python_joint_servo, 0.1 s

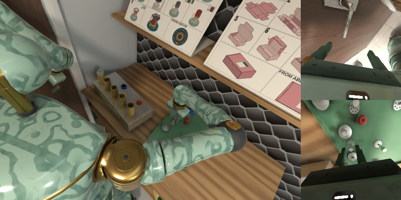R joints 100 59 -110 101 111 -85 98, 479 -334 57, -1 0 -100, -51 -86 1, 28. L joints 159 20 -131 138 156 -108 103, 310 251 283, 2 67 -74, -25 -72 -65, 110. Torso joints 291. Base. Camera -32 -308 772, 63 15 -76, 32 -94 8
right.servo_j([1.742, 1.031, -1.921, 1.763, 1.945, -1.478, 1.703])
right.gripper.move(0.028)
left.servo_j([2.772, 0.356, -2.294, 2.410, 2.716, -1.888, 1.804])
left.gripper.move(0.110)
torso.move(0.291)
base.move(0.000, 0.000, 0.000)

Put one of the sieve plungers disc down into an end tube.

right.servo_j([1.743, 1.033, -1.920, 1.762, 1.947, -1.479, 1.700])
right.gripper.move(0.000)
